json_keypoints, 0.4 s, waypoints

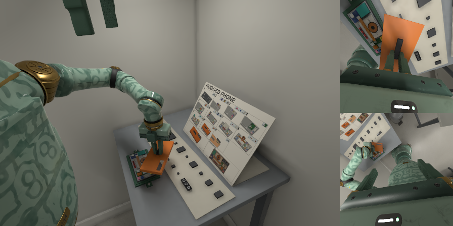R 344 55 598, 0 0 -100, 0 -100 0, 110. L 366 287 128, 0 0 -100, 96 -29 0, 13. Base. Camera 448 -245 603, -4 87 -50, 100 -1 -8
{"right": {"points": [344.3, 54.9, 717.7, 343.9, 119.7, 597.6, 344.0, -10.3, 597.8]}, "left": {"points": [366.0, 287.3, 248.2, 381.4, 282.6, 128.2, 349.9, 292.1, 128.3]}, "base": [0.0, 0.0, 0.000]}

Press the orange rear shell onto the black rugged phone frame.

{"right": {"points": [344.5, 54.4, 717.7, 344.1, 119.3, 597.6, 344.3, -10.7, 597.7]}, "left": {"points": [319.5, 325.8, 202.0, 332.3, 327.9, 81.9, 304.8, 323.2, 82.1]}, "base": [0.0, -0.2, 0.000]}
